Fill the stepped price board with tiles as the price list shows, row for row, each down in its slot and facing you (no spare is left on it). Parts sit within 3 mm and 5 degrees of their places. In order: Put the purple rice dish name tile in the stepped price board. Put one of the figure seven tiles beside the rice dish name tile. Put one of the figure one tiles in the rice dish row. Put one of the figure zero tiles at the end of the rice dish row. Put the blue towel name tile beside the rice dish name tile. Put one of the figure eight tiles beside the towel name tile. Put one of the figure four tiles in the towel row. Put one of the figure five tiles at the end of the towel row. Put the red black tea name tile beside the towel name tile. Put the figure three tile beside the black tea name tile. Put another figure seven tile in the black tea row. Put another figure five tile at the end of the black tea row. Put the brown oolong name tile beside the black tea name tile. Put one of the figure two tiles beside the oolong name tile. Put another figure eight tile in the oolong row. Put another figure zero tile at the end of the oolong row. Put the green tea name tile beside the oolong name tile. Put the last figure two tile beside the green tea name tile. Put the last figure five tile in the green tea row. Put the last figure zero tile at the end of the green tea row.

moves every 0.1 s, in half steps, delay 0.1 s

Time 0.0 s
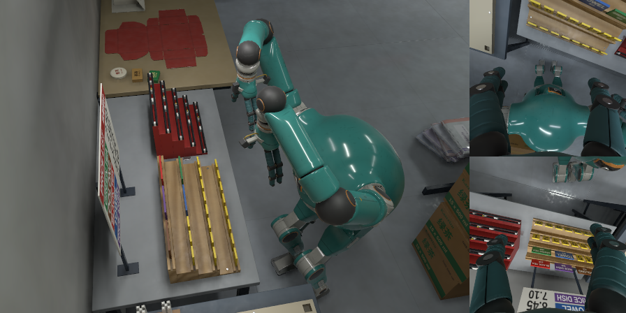C550 R516738504500600499546499411126t500425646i512574647m488574647e530705574 L529727440501600500454500589126t500575645i512426647m488426647e568705389

hold
R500496500e506492500 L500496500
R502486499e522476500 L503484501e505482502
R504470500e534458500 L503470501e508468503
R503458501e538444498 L503458501499500503500e508458505
R503448501499500503500e542438497 L503450501e509452507
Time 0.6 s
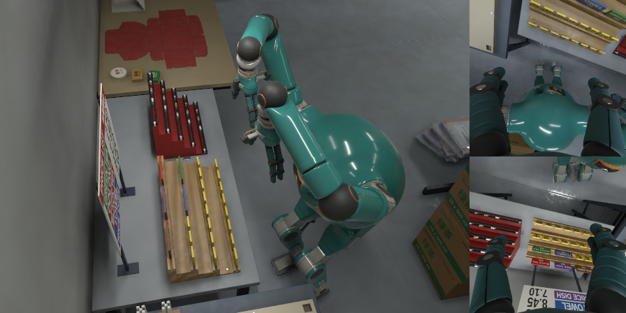C550 R517732504500600499545499411126t500425646i512574647m488574647e536697573 L530721441500600500454500589126t500575645i512426647m488426647e569699390

R503442501e543436494 L503442501e509450512
R503450501e534442493 L503450501e508456510
R502456499e522448496 L503454501e507458508
R500462500e513452499 L501460502e507460506
R501460502e511452502 L501460502499500503500e508458505
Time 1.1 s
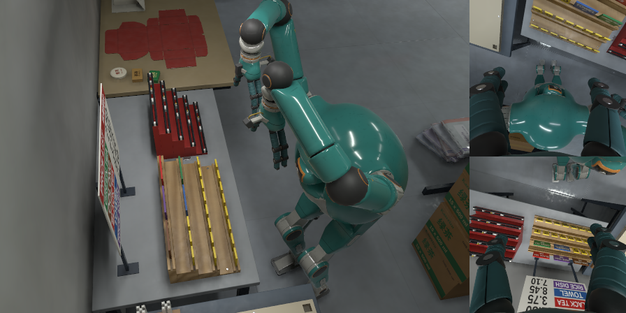C550 R517719505499600498545499411126t500425646i512574647m488574647e544681572 L530708441500600500454500589126t500575645i512426647m488426647e571686392

R503458501e510452503 L501458502e510456505
R503460501499500503500e510450503 L502458499e511456506
R500460500e510450503 L502460499e512458508
R500460500e509450501 L500462500e512458510
R499460498e506450498 L498460501e513458512
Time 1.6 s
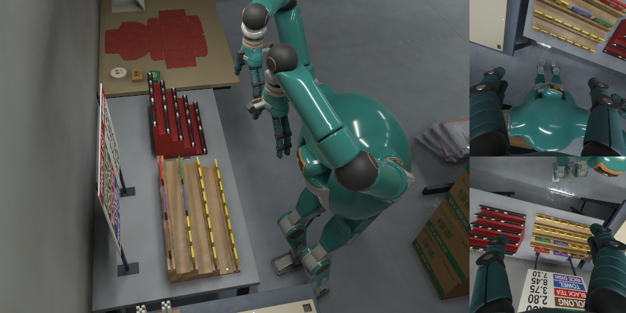C550 R518707505498600498545499411126t500425646i512574647m488574647e547668572 L531696441499600499454500589126t500575645i512426647m488426647e575674394

R497464499499500498500e506452498 L497464499e515460516
R495474498501500497500e505454496 L495476498501500497500e518464514
R492490497501500497500e499468492 L490494495e512480510
R492502495501500497500e493488494 L489504494501500497500
hold
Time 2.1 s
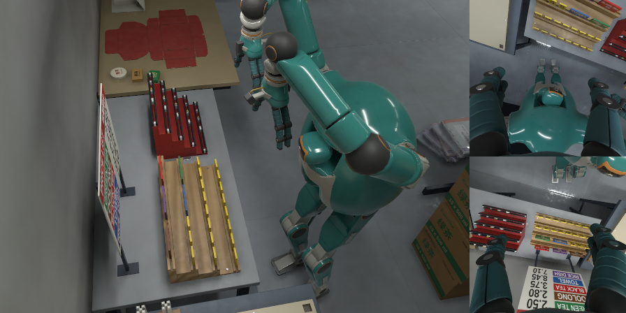C550 R517702504499600499545499411126t500425646i512574647m488574647e548658572 L530691441500600500455500589126t500575645i512426647m488426647e578667397

L497500499
R503494501
hold
R503498501 B502500499
B512499497
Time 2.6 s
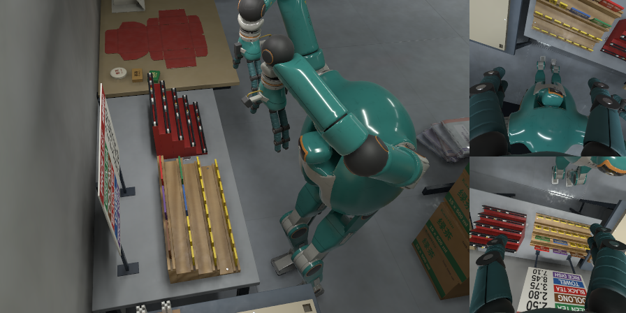C550 R516702504500600499545499411126t500425646i512574647m488574647e547659571 L529692440501600500454500589126t500575645i512426647m488426647e577668397

B528499494
L492500497 B541498491
B545498490
B539498491
B524499494
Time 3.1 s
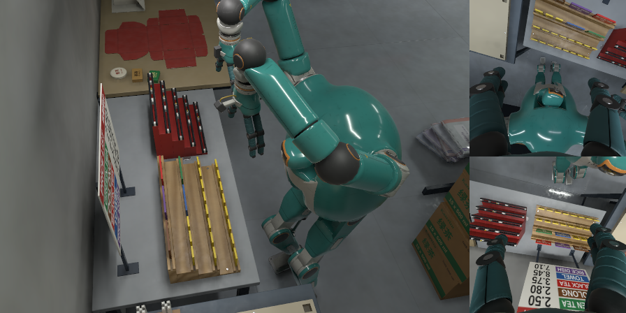C550 R500703499500600499543499410126t500425646i512574647m488574647e535659566 L510692435501600500457500590126t500575645i512426647m488426647e561668392

hold
hold
hold
hold
hold
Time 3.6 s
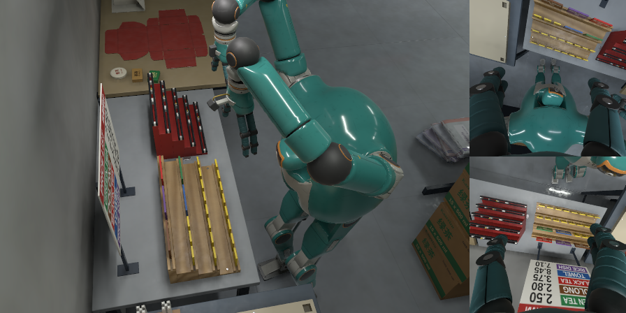C550 R499702499500600499542499409126t500425646i512574647m488574647e531659565 L509691435500600500458500591126t500575645i512426647m488426647e555667390

hold
hold
hold
hold
hold
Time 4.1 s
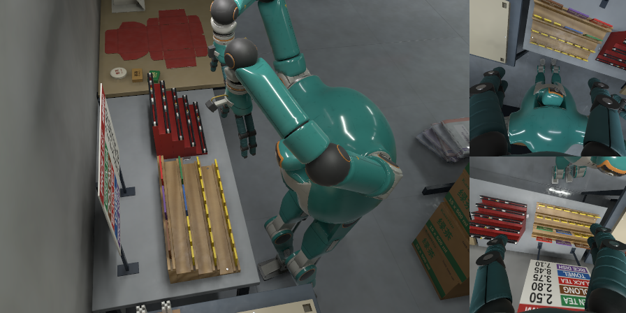C550 R498702499500600499542499409126t500425646i512574647m488574647e531659565 L508691435500600500458500591126t500575645i512426647m488426647e555667390

hold
R500498504
R495496510498500501500
R490496519497502503500
R487496527495502504500e510508526
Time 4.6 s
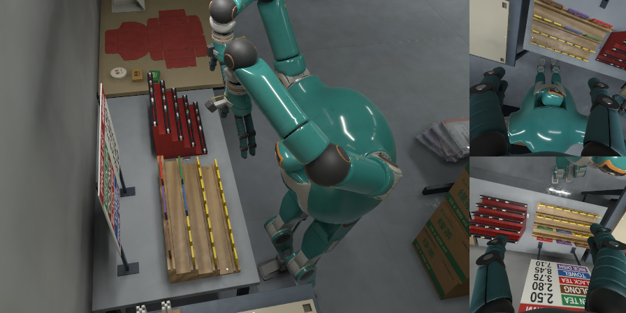C550 R496702501499600498542498409126t500425646i512574647m488574647e531660567 L508691434500600500458500591126t500575645i512426647m488426647e555668390

R483496534493502503500e512510532
R481496539491502504500e511516539
R479500545491502504500e506524545
R476504550491502504500e505528547
R474508550489500504500e504534550
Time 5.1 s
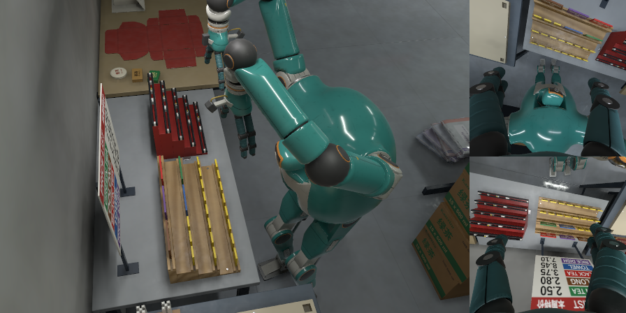C550 R491702512496599489540492409126t500425646i512574647m488574647e533665578 L508691434501600500458500591126t500575645i512426647m488426647e555668390

R474512550488498502500e500540551
R472520551488496502500e494546552
R473528547487494501500e491550550
R474536538487490501500e485554544
R474544527487488499500e474560538
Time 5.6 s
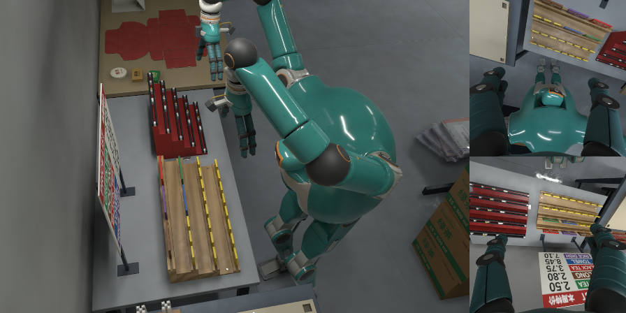C550 R484708524495597477545481413126t500425646i512574647m488574647e531678591 L508691435500600500458500591126t500575645i512426647m488426647e555667390

R474548516489484498500e466562530
R477552502490478497500e461560521
R480556488491474499500e453560512
R484556476493472498500
R488556462496468500500e441554492
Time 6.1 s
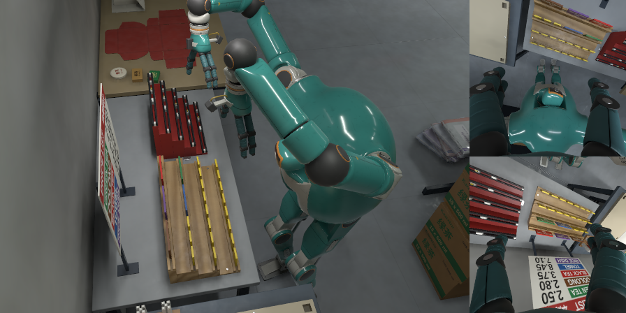C550 R479720523502595468560473425126t500425646i512574647m488574647e522692596 L508691435500600500458500591126t500575645i512426647m488426647e555667390

R492556452498464501500e438550483
R499550441499460503500e435538471
R503548435501460504500e436530462
R510540432503460507500e440518454
R515540432505458507500e441512447
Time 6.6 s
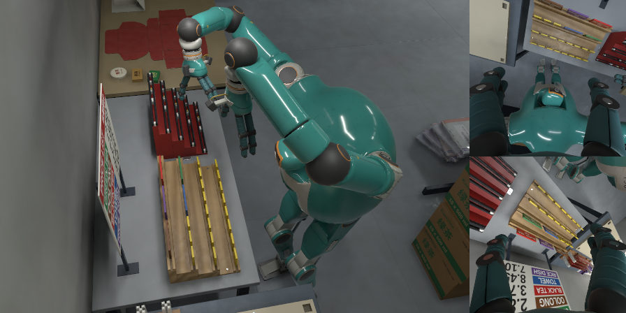C550 R479736507512595471585475454126t500425646i512574647m488574647e502705588 L508692434501600500458500591126t500575645i512426647m488426647e555668390

R517530433508458510500e447502445
R521530438511460511500e452494441
R523526442511460511500e458488441
R523522448511462511500e465482443
R520520456511466511500e473478446
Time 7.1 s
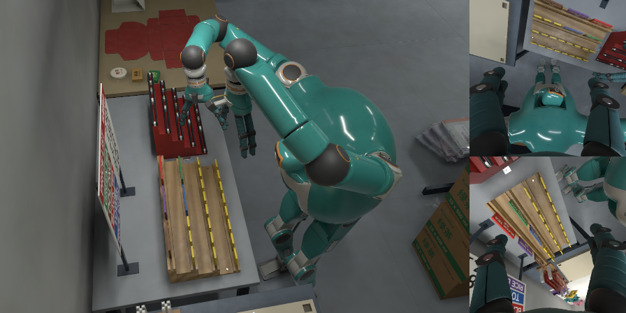C550 R484743492512598483598485485126t500425646i512574647m488574647e491704575 L508691435500600500458500591126t500575645i512426647m488426647e555667390

R518518463511470513500e479478450
R518512469509472514500e485476454
R517512476511476511500e487480460
R512510480510480509500e491480465
R509506484507484508500e496480472
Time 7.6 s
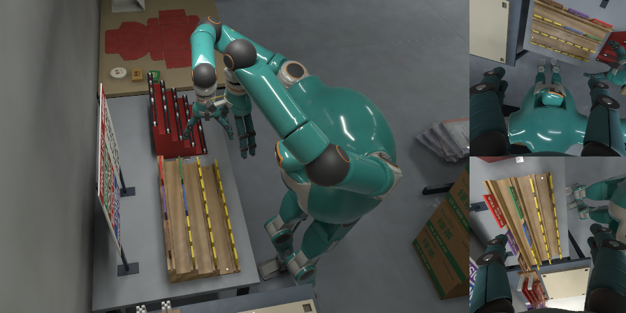C550 R489747484503600497599497511126t500425646i512574647m488574647e485697560 L508691434501600500458500591126t500575645i512426647m488426647e555667390

R506506489505488507500e498484479
R506504493504492505500e497492486
R503502497e499494492
hold
R500498500500500500500
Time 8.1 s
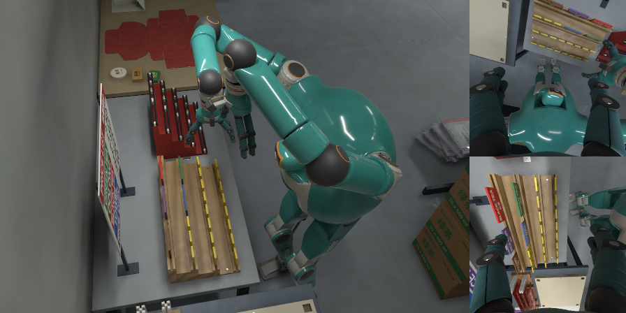C550 R490748482500600500598500518126t500425646i512574647m488574647e484694556 L508691434501600500458500591126t500575645i512426647m488426647e555668390

hold
hold
R497502497t500505500i500495500m500495500 L506506487e515494488
R491506493t500512500i500488500m500488500 L515514473e532492471
R485508489t500511500i500489500m500489500 L531522452e554488451
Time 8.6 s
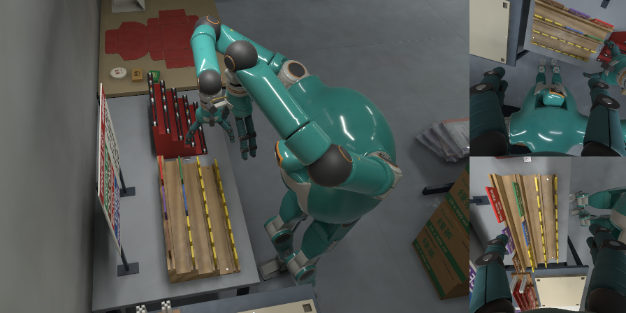C550 R489749481500600500598500518120t500431646i512568647m488568647e484694556 L510693432500600500458500591126t500575645i512426647m488426647e558666387

R481512484t500510499i500490499m500490499 L541532433e571488441
R475516480t500507499i500489499m500489499 L547536422e575502433
R469518475t500506500i500489500m500489500 L550540419e568522427
R464526473t500506500i500488500m500488500 L549546415e562536427
R461520470t500506500i500487500m500487500 L551536416e569534435
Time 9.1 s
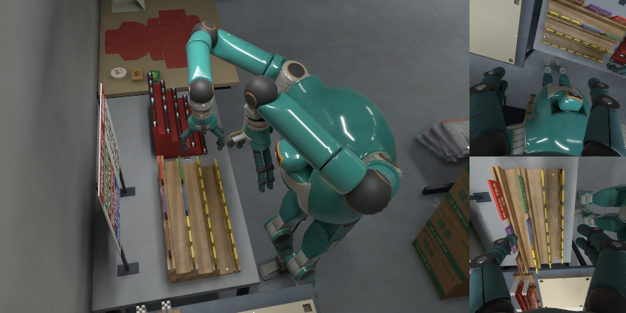C550 R482753475500600500598500518090t500443646i512550647m488550647e481698550 L522703412500600500458500591126t500575645i512426647m488426647e577669368

R461524470t500507500i500488500m500488500 L552540418e570534443
R461524470t500508500i500488500m500488500 L551542416e575534450
R460522468t500509500i500488500m500488500 L551540416e575536456
R461526470499500498500t500509500i500488500m500488500 L550542417
R460522468t500509500i500488500m500488500 L550540417
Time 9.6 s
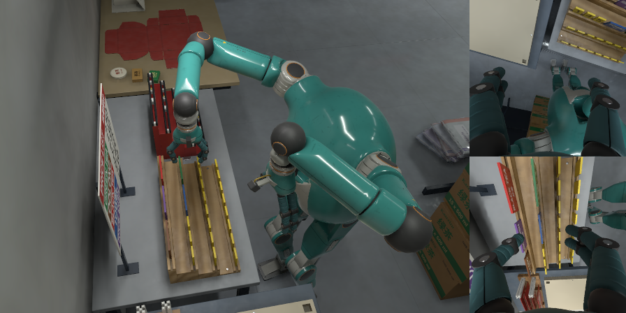C550 R471759467500600500598500518060t500455646i512532647m488532647e478702542 L536714389500600500457500590126t500575645i512426647m488426647e597680355

R461526470t500511500i500488500m500488500 L550542417
R461524470t500512500i500489500m500489500 L552540418
R461524470t500512500i500495500m500495500 L551540416
R461524470t500512500i500496500m500496500 L551542416
R461524470t500512500 L550542419
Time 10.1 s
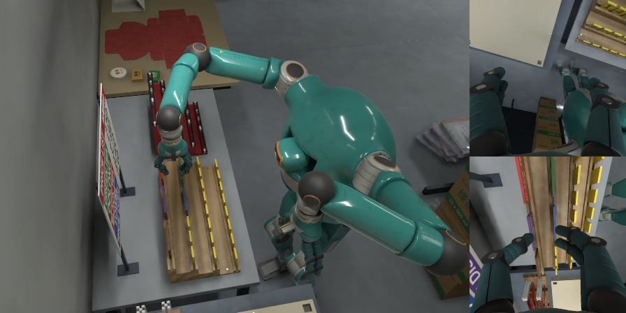C550 R460766459501600500598500518030t500472646i512519647m488519647e476707532 L550725366500600500457500590126t500575645i512426647m488426647e618691350

R465522470t500505499i500494499m500494499 L543534432
R468520474t500503500i500499500m500499500 L532528445
R473518480500500500500t500505499i500497499m500497499 L522518464
R480518486t500511497i500493498m500493498 L514510480
R491520493t500501500i500501500m500501500 L505504492
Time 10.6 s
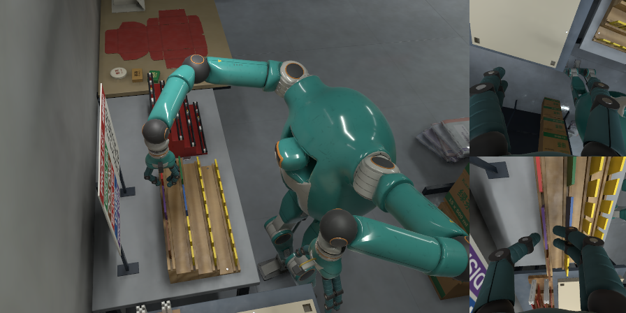C550 R452771453501600500598499518017t500481645i512515646m488515646e476710525 L558732354500600500457500590126t500575645i512426647m488426647e628695350

R495522498t500498501i500503501m500503501
R497518499
R499514498
R502510499
R500506500i500501500m500501500
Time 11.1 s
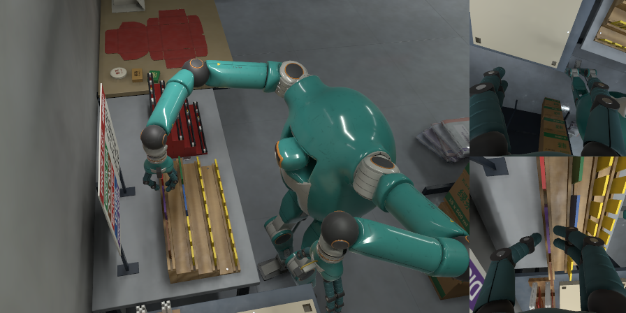C550 R451776452500600500598500519018t500481645i512517647m488517647e475713523 L558732353501600500457500590126t500575645i512426647m488426647e628695351

R500502500
R500502500
hold
hold
hold
R500520500500498500500
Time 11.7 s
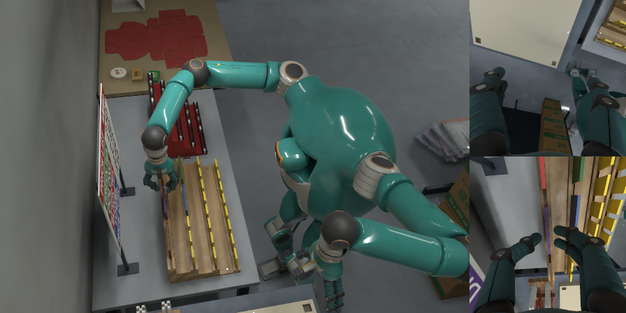C550 R451777452500600500598500518019t500481645i512517647m488517647e475713523 L558732353501600500457500590126t500575645i512426647m488426647e628695351

R499538498
R499546498500498500500
R499538498t500504500i500496500m500496500
R500534500t500505500i500495500m500495500
R500528500i500495500m500495500
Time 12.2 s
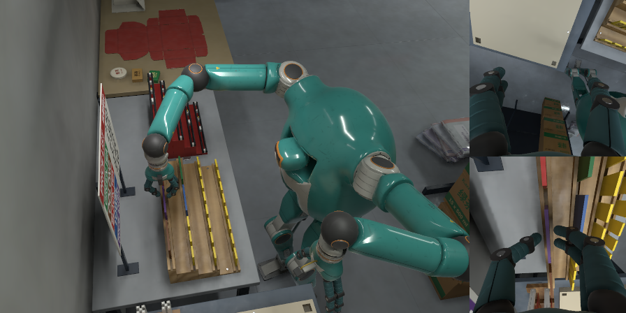C550 R451786452500600500598500520016t500483645i512516647m488516647e475719522 L558732353501600500457500590126t500575645i512426647m488426647e628695351

R500516500t500505500i500495500m500495500
Rt500505500i500495500m500495500
Rt500505500i500495500m500495500
Rt500505500i500495500m500495500
Rt500503499i500497499m500497499
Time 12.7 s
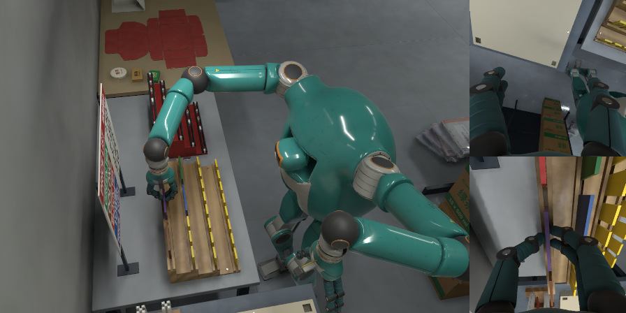C550 R451789452500600500598500520004t500489646i512510647m488510647e475720522 L558732353500600500457500590126t500575645i512426647m488426647e628695351

Rt500509495i500493496m500493496
R500498500t500515492i500488494m500488494
R500482500t500517491i500488494m500487494
R500462500i500487495
R501438502
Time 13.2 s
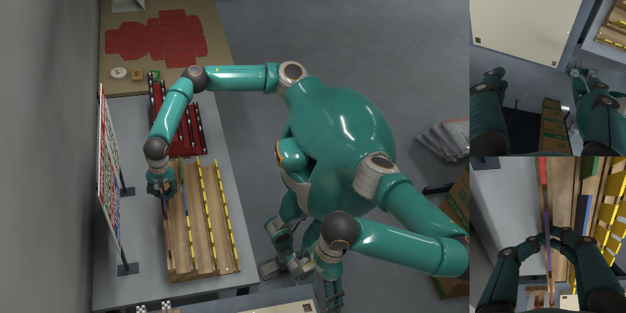C550 R451786452500600500598500520001t500491645i512508646m488509646e475719522 L558732353501600500457500590126t500575645i512426647m488426647e628695351

R502424506
R504430522
R509448541
R517472566
R521490588
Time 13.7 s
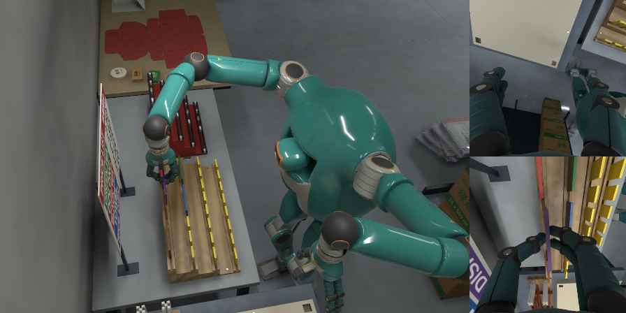C550 R453770458500600500598500520001t500491645i512508647m488509646e476710528 L558732353501600500457500590126t500575645i512426647m488426647e628695351

R524510602
R525518606e519492606
R528524607
R526524608
R525522606
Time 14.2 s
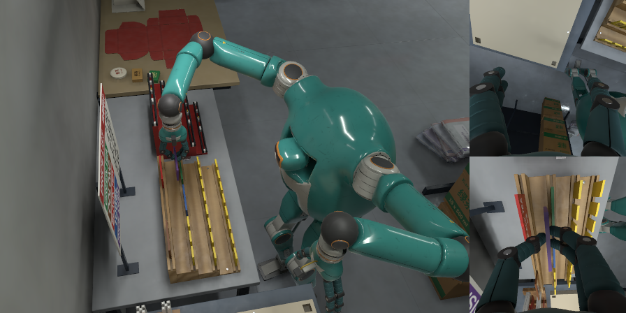C550 R460774486500600499598500520001t500491645i512508647m488509646e480708555 L558732353501600500457500590126t500575645i512426647m488426647e628696351

R525524606503500501500
R525524606
R528524607
R528524607
R526524608
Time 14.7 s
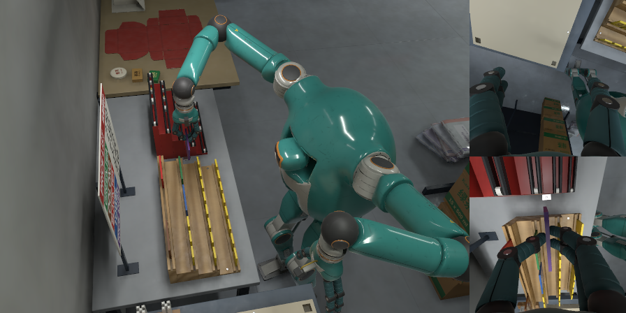C550 R468781518500600500598500520000t500491645i512508647m488509646e498706585 L558732353500600500457500590126t500575645i512426647m488426647e628695351

R526524608
R527524605
R525534600
R524544591
R517552566502500499500
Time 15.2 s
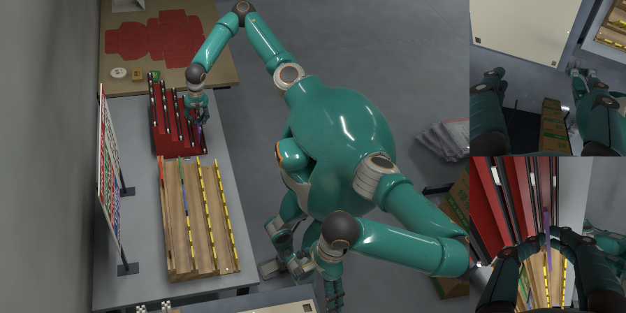C550 R475788543500600500598500520000t500491645i512508647m488509646e515702597 L558732353500600500457500590126t500575645i512426647m488426647e628695351

R509556541
R503544520
R501526508
R500510500
R499504498
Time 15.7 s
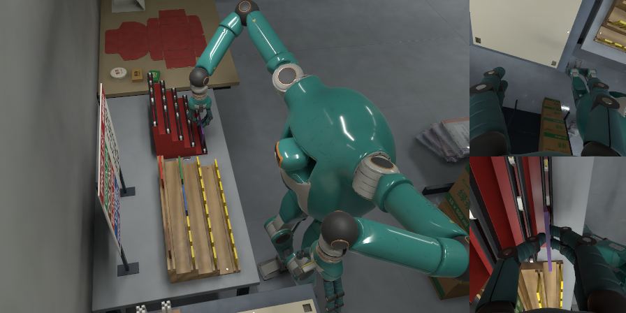C550 R477799551500600500598500519000t500491645i512508647m488509646e519702599 L558732353501600500457500590126t500575645i512426647m488426647e628695351

hold
hold
hold
R502502499
R502506499
R504510500
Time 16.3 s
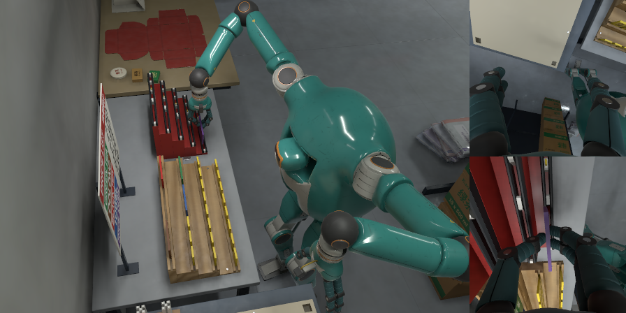C550 R477800551500600500598500519000t500491645i512508647m488509646e519702599 L558732353501600500457500590126t500575645i512426647m488426647e628695351

R504512500
R504512499
R503510497i500487493
R504510499
R504510499
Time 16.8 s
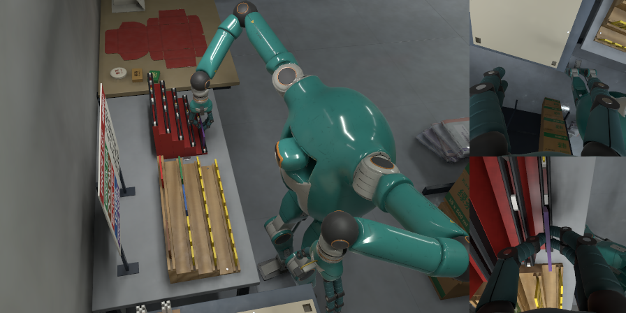C550 R478803550500600500598500519000t500491645i512508646m488509646e517703599 L558732353501600500457500590126t500575645i512426647m488426647e628695351

R504510500
R503512501
R500512500
R497510499
R497510499
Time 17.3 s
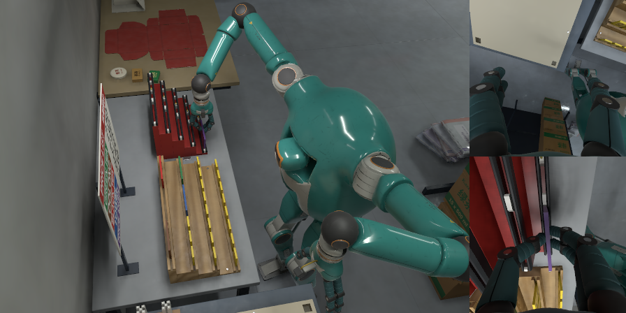C550 R479806550500600500598500519000t500491645i512508646m488509646e516704598 L558732353501600500457500590126t500575645i512426647m488426647e628695351

R498512501
R498512501
R498512501
R496510501
R498508501
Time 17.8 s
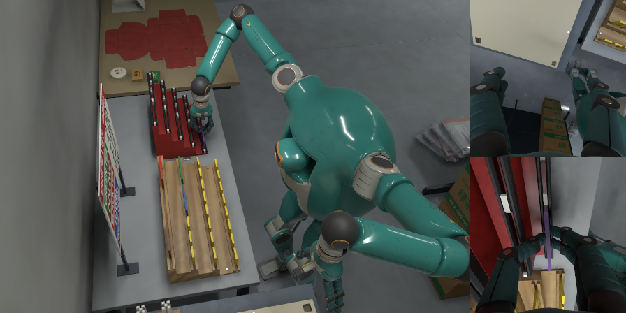C550 R478809550500600500598500519000t500491645i512508646m488509646e514705598 L558732353501600500457500590126t500575645i512426647m488426647e628695351

hold
hold
hold
R500500500
hold
hold
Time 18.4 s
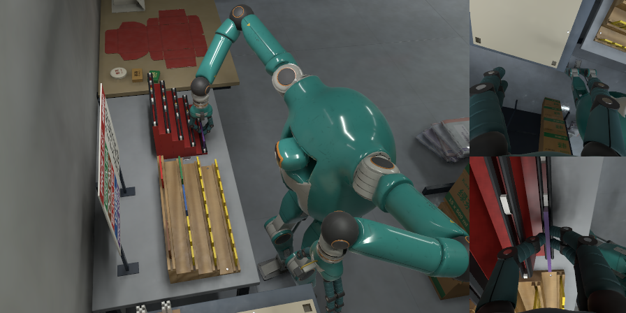C550 R478809550500600500598500519000t500491645i512508646m488508646e514705598 L558732353501600500457500590126t500575645i512426647m488426647e628695351

hold
R500500500
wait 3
Rt500513494i500489495m500489495
Rt500505498i500495498m500495498
Rt500499500i500501500m500501500
Rt500498500i500502500m500502500
Rt500497500i500503500m500503500
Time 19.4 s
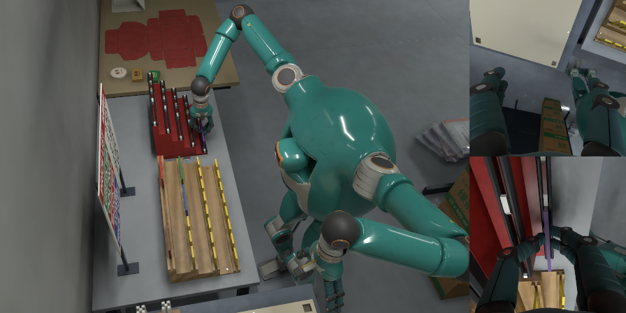C550 R478809550500600500598500519003t500490645i512509646m488509646e514705598 L558732353500600500457500590126t500575645i512426647m488426647e628695351

Rt500497500i500504500m500504500
Rt500494500i500506500m500506500
hold
Rt500496500i500504500m500504500
hold
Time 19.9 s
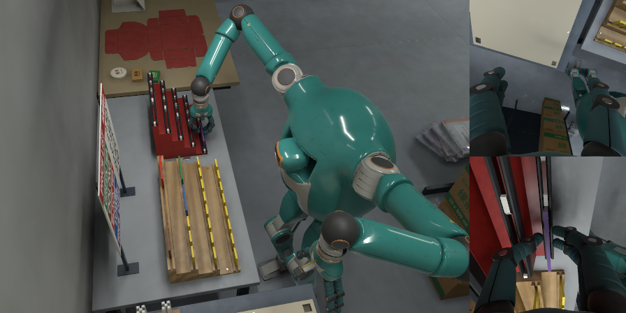C550 R478809550500600500598500519016t500483645i512516646m488516646e514705598 L558732353501600500457500590126t500575645i512426647m488426647e628695351

hold
hold
R500486500
R499468496
R499452487
R503444473
